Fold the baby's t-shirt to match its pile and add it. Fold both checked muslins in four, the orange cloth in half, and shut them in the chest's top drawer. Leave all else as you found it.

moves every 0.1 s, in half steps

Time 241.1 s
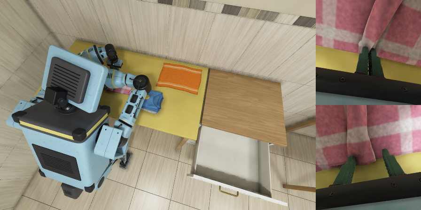C565 R406734398507596527598498479062e476675366 L415734438498600494402499520004e349684404

R501518503
R501524503
R502522501
R500518500
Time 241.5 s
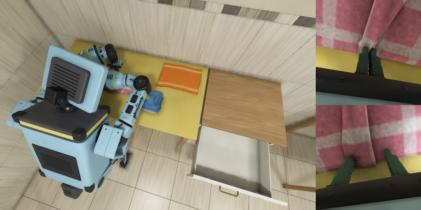C565 R406739399507596527598498479063e476677367 L415734438498600494402499520004e349684404

R500512500
hold
R501508498
hold
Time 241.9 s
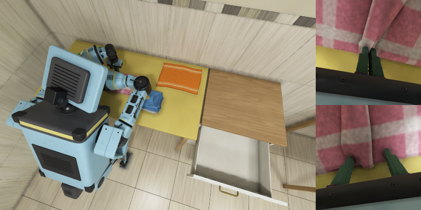C565 R406739399507596527598499479062e476678367 L415734438498600494402499520004e349684404

hold
R500488500 L500500500500500500526
R501468498e498474499 L500496500500500500536
R503446499e500462493 L500480500
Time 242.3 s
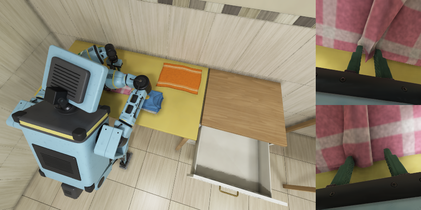C565 R406735399507596527598498480063e476676367 L415733438498600494402499520032e349684404

R508438498498498499492 L496464500500496500512
R526454500494486498500 L478466498500486500500
R543474504491474496492 L456476498502474501497
R549484505489468495500 L449482498503468502500e438484515
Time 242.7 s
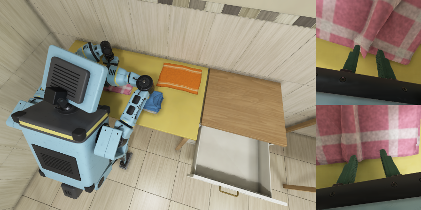C565 R412726399506597523600496493047e481671363 L408726437499600495400499507034e343681405

R549488505488468497493 L448486495503466502497e436486511
R548492507488468497500 L451490492502466501500e441492510
R548496510489468495493 L452492490502466501497e445492507
R546498513489468495500 L455496488502468501500
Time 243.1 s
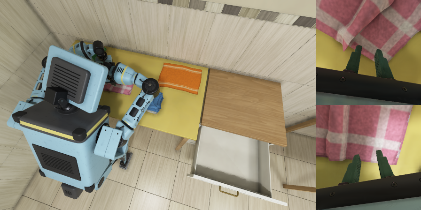C565 R423724401504599516598493518033e489672359 L398724436499600497402499481028e329678407

R543500514488468497493 L458500484502468501495
R543504514488466500500 L459504483502466501500
R542508516488466500494 L461506482502466501495
R542512520488468500500 L463512481502468501500
